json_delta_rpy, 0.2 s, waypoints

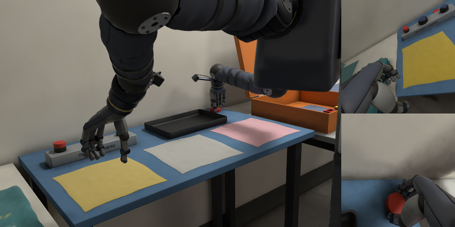R 550 -580 16, 1 -1 -100, 47 -88 2, 47, tips 15 15 124, 22 76 125, 4 77 125, -12 69 122, -28 71 109. L 385 327 143, 0 0 -100, -100 0 0, 57, tips 15 -10 124, 21 -83 126, 4 -83 125, -13 -83 122, -28 -85 109. Base. Camera -149 879 441, 53 -81 -26, -84 -53 -6

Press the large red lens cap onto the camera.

{"right": {"position": {"x": -2.7, "y": 2.6, "z": 20.2}, "grip": 0.34, "thumb": {"thumb_x": 2.0, "thumb_y": 32.0, "thumb_z": -8.2}, "index": {"index_x": -1.2, "index_y": -20.6, "index_z": -5.0}, "middle": {"middle_x": 0.7, "middle_y": -13.5, "middle_z": -3.3}, "ring": {"ring_x": 0.2, "ring_y": -3.9, "ring_z": -0.9}, "little": {"little_x": 0.1, "little_y": -0.2, "little_z": 0.0}}, "left": {"position": {"x": 0.0, "y": -0.1, "z": 0.3}, "index": {"index_x": 0.0, "index_y": -0.2, "index_z": 0.1}, "middle": {"middle_x": 0.0, "middle_y": -0.3, "middle_z": 0.1}, "ring": {"ring_x": 0.0, "ring_y": -0.5, "ring_z": 0.0}, "little": {"little_x": 0.0, "little_y": -0.1, "little_z": 0.0}}, "base": {"forward": 0.1, "left": 0.0, "turn_left": 0.0}}
